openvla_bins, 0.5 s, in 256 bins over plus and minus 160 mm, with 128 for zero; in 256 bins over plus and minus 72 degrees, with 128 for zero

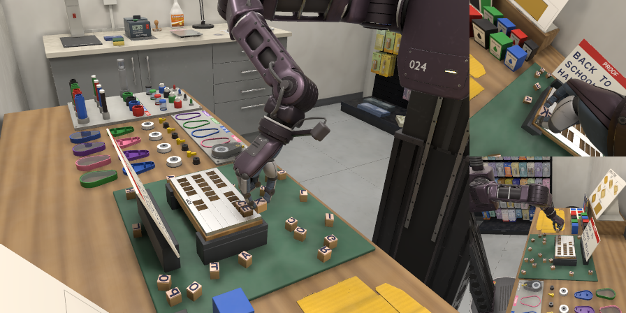R 44 79 664, 12 89 44, -89 29 -35, 8, tips 13 25 104, 13 52 106, 6 38 53, -9 34 48, -18 35 43. Base. Camera 491, 0 -89 -46

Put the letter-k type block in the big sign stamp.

55 106 167 142 130 126 0 128 128 128 128 128 128 128 128 128 128 128 128 128 128 128 128 128 128
